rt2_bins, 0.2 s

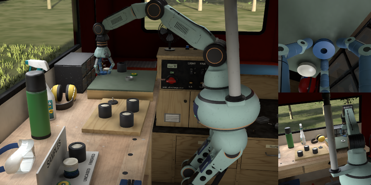R 593 -174 75, 0 -1 -100, 100 -1 0, 52, tips 0 -34 147, 29 17 147, -29 17 147. Base. Camera 184 1693 609, 10 -94 -33, -99 -11 0

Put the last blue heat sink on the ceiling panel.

0 128 128 128 128 128 128 179 128 132 127 124 125 128 131 126 128 128 128 128
